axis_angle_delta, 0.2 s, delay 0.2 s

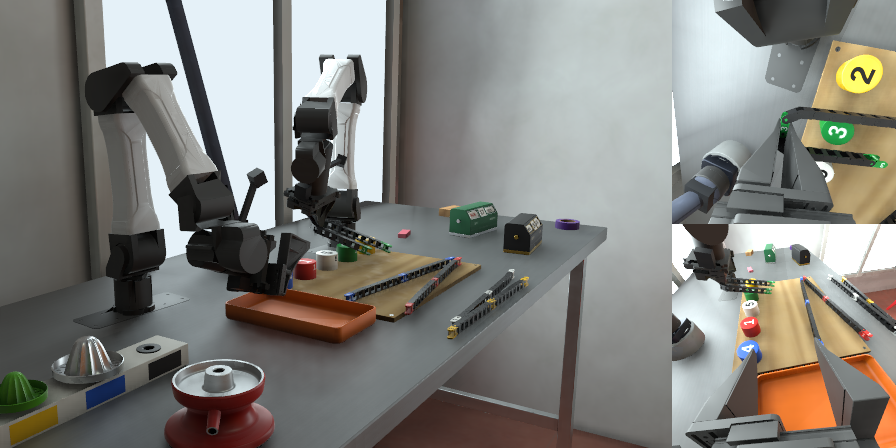R 261 -128 105, 5 93 -36, 99 -1 13, 75. L 94 169 76, -26 14 -95, 96 10 -25, 9. Camera 1040 -1027 388, -59 78 -20, 80 60 1

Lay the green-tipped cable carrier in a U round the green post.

right position: 0.0 0.0 0.0
left position: 0.0 0.1 -0.2; rotation: 0.82 0.32 -0.47 0.4; gripper: 0.0
